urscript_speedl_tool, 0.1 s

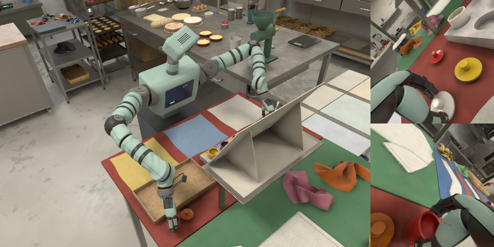R -113 945 592, 0 100 0, 11 0 -99, 43, tips 13 11 105, 20 66 105, 5 66 105. L 386 961 1208, 0 100 0, -52 0 85, 34, tips 13 -16 105, 20 -62 105, 6 -63 105. Base. Camera 1828, -4 62 78, 100 7 0

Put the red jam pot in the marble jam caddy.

speedl(in_tool([0.001, 0.002, -0.081, 0.00, 0.00, 0.00]), a=5) # right
rq_move(166) # right
set_thumb([0.000, 0.000, 0.000]) # right
set_index([0.000, 0.000, 0.000]) # right
set_middle([0.000, 0.000, 0.000]) # right
speedl(in_tool([0.000, 0.000, 0.000, 0.00, 0.00, 0.00]), a=5) # left
rq_move(147) # left
set_thumb([0.000, 0.000, 0.000]) # left
set_index([0.000, 0.000, 0.000]) # left
set_middle([0.000, 0.000, 0.000]) # left
set_base([0.000, 0.000, 0.00])
